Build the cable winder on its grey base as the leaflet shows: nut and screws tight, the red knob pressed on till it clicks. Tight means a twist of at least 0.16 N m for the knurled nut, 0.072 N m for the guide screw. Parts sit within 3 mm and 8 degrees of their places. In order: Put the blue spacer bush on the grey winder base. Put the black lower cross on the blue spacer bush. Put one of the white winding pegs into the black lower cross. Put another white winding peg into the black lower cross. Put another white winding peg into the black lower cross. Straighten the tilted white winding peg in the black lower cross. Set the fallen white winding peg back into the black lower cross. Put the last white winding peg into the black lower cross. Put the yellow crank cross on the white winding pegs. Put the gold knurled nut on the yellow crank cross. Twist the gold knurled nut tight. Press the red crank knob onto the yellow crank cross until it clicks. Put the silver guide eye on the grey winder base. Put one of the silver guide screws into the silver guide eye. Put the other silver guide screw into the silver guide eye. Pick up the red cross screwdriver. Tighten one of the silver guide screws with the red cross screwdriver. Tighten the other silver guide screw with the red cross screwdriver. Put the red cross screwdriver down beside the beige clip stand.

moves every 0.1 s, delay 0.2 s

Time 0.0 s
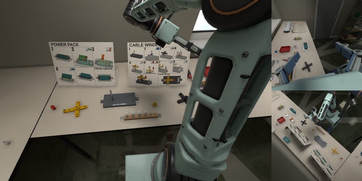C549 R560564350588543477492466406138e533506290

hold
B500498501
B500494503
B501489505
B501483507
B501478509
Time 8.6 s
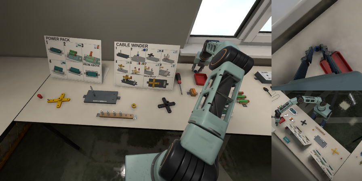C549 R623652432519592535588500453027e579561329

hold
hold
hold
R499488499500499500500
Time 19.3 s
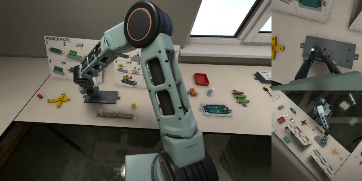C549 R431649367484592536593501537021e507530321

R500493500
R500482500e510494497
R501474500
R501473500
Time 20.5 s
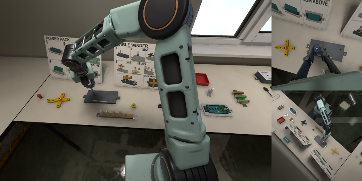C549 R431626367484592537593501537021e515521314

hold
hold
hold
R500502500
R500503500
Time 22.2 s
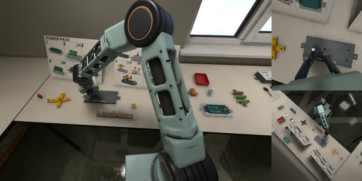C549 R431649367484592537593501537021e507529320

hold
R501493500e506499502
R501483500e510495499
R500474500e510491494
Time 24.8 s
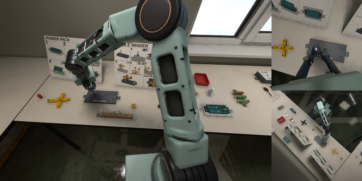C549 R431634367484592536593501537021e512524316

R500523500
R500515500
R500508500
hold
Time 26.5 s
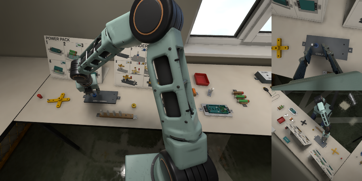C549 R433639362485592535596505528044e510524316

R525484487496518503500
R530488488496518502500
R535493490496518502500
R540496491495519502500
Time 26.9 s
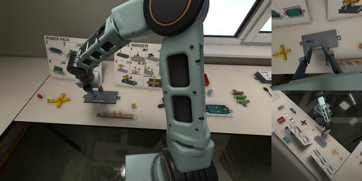C549 R443630356490594533600510501044e516516307

R546499491495518501500
R551501492496518500500
R552504494496517500500
R553506495496515500500
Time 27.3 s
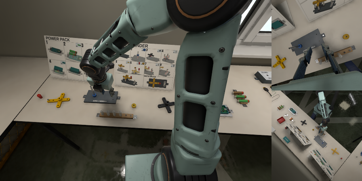C549 R461629352496596529596512473044e524510297

R554507496496514500500
R555507496497514499500
R553508497497512499500
R554509498497511498500
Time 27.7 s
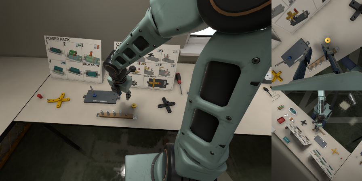C549 R485631350501597524587511451044e530505287

R555508498497511498500
R554507497497511498500
R555507498498510498500
R555507499498509498500
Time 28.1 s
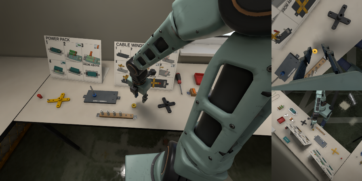C549 R509635348507598519577507437044e533504281

R552506498498508498500
R549506498498508498500
R543505498498507497500
R534504499499505497500
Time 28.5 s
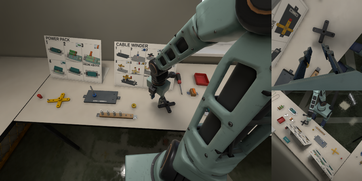C549 R532638348511598515568504427044e537503280

R523504500500503498500
R513505500500502499500
R506504500
R502501500
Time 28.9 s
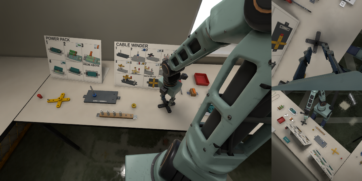C549 R545640347514598513563501422044e541504281

R501500500
hold
hold
hold
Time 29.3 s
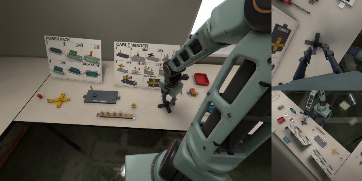C549 R547641347514598513562501422044e542504282

R502505504
R504511507
R504515507
R502514504
R502512502e508506512
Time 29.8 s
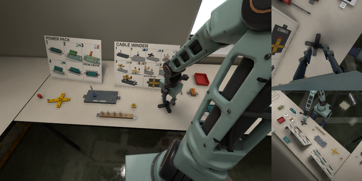C549 R547643349514598512562501422044e544506285

R501508501500500500500
R501504501
hold
R500500500
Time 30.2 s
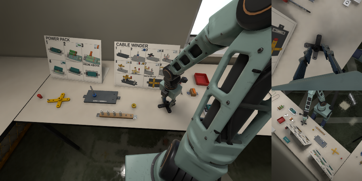C549 R548648350514598512562501422044e547508291

R500500499500500500460
R500500500500500500460
R500500500500500500460
R500500500500500500462
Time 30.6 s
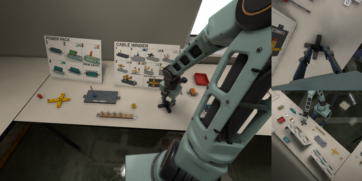C549 R548649350514598512562501422042e547508291

hold
hold
hold
hold
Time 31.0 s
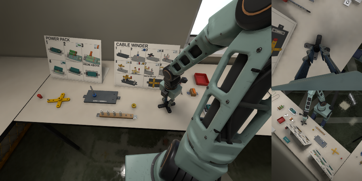C549 R548649350514598512562501422024e547508291

R498492500500498500500
R494483501499494500500
R482478502499489500500
R469478505499485501500
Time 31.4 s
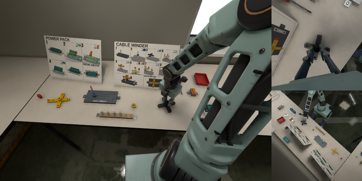C549 R548646350514598512564501423023e547508290

R459478506498483501500
R453480507498482501500
R450483507499482501500
R449485507499483502500
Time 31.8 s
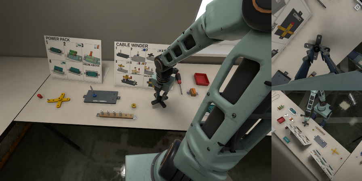C549 R533637352510599513580500440023e542505284

R450486507499484502500
R450487507499485501500
R449487508500485501500
R448487508500484501500
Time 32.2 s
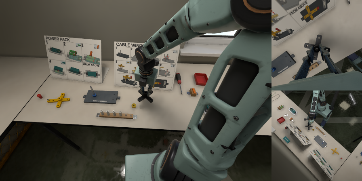C549 R511630355506599514593500462023e539505284

R449489507500485501500
R449489507501485501500
R449490507501485501500
R449490507501485501500
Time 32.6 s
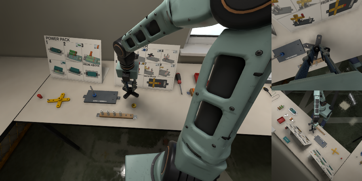C549 R488624359502599515599500485023e537507292

R448491508501486501500
R448492508501486501500
R448493508501485501500
R449494507501486501500
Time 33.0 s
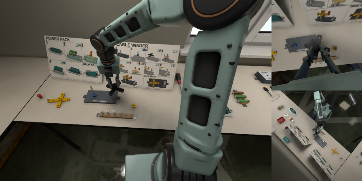C549 R466620362498599516600501507023e532512302

R450495506502487501500
R452497507502488501500
R459500506502490501500
R468503505501492501500
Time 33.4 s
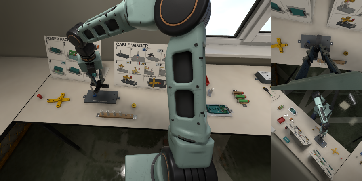C549 R443618365495599516596501528023e522520313

R480505503501494501500
R489506502
R496504501501499500500
R498501500
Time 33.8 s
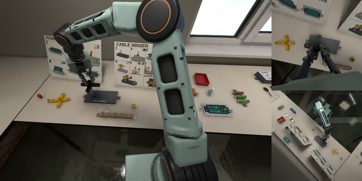C549 R431619367492598516592501538023e513526319

hold
R500500500
hold
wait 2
R500502500
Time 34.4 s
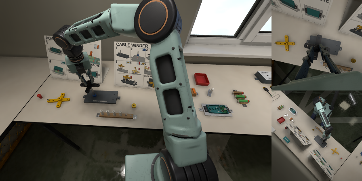C549 R430620367492598517592500539023e512527320

R500504501
R500506501
R500507500
R500512500
R500518500
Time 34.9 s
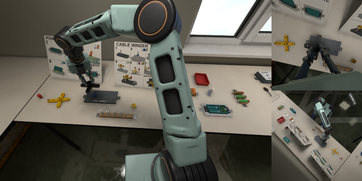C549 R430622368492598517592500539023e512528320

R500526500e499509509
R500530500
R500531500500500501500
R500528500
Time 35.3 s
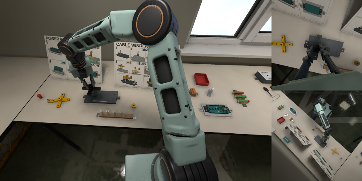C549 R430630368493598517592500539023e511531323

R500521500
R500513499
R500507499
hold
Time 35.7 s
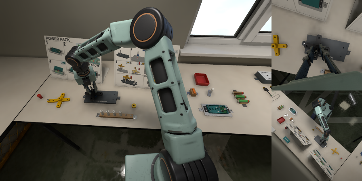C549 R430642368492598517592501539023e509535326

hold
R500500500
R500499500
hold
hold
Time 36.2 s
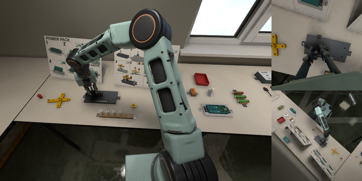C549 R430643367492598517592501539023e509535326

hold
R500499500500500500515
hold
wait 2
R500499500
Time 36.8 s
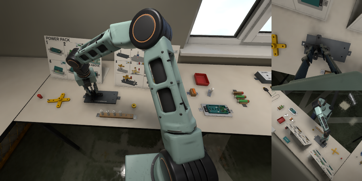C549 R430643367492598517592501539035e509535326

R501491498
R503482495500500500484
R508477487500495500500
R513477478500491500500
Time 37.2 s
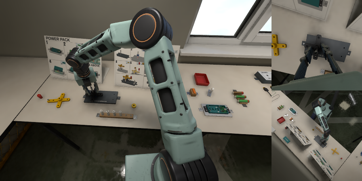C549 R431641367492598517592501539038e510534325

R519481469500488500500
R523488463500487500500
R525494460500487500500
R525496460500487500500
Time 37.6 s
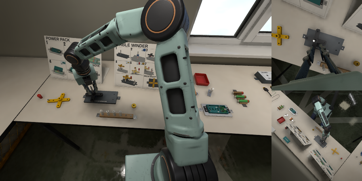C549 R436632358489598517587501549022e518525319

R523499461500488499500
R521502465499490499500
R518505471499491500500
R514507478499493500500
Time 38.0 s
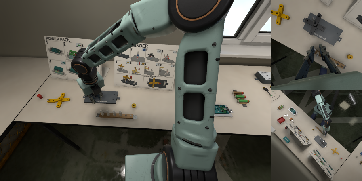C549 R446630341486598516576501565022e527515307

R507509486499496500500
R502508494
R501505498
R500502500500499500500
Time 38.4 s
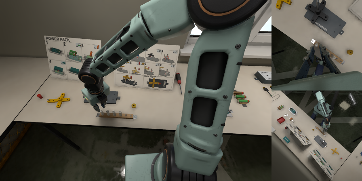C549 R452632331484598514569501572022e531512302

R500501500
hold
hold
hold
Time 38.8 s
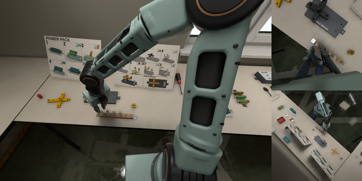C549 R452634330484598514568501573022e531512302

R499508501
R497516503
R497519503500500499500
R497518503
R497515502
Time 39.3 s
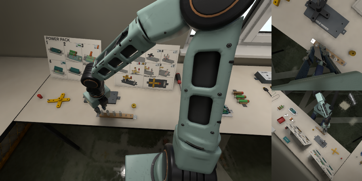C549 R452637331484598514568501573022e529513305

R498512501
R499506501
R500502500
hold
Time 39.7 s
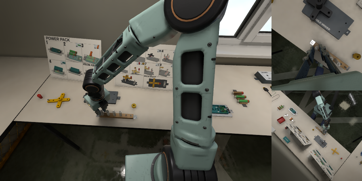C549 R451644332485598514568500573022e525516309

hold
R500500500500500500478
hold
hold
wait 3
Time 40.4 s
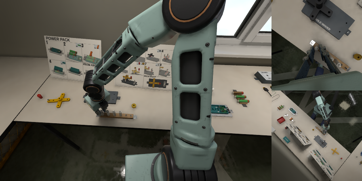C549 R451645332485598514568500573022e525517309

hold
hold
hold
hold
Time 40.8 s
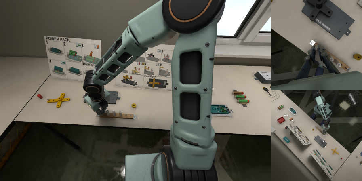C549 R451645332485598514568500573013e525517309

R500491501500501500500
R500484504500502500500
R498483515499505501500
R495487529499508501500
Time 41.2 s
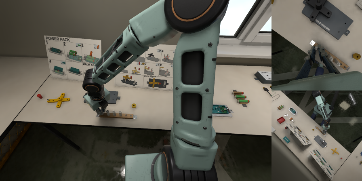C549 R451642332485598514569500573013e526516309

R493490541499509501500
R492492547499510502500
R492492548500511501500
R491491547501511500500
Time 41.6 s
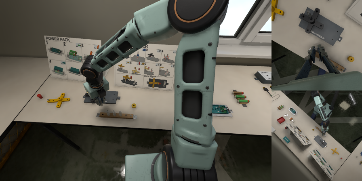C549 R449637346485598514577503564013e528518312

R487489547501511500500
R485488545501512500500
R480491538501513499500
R474494531502513498500
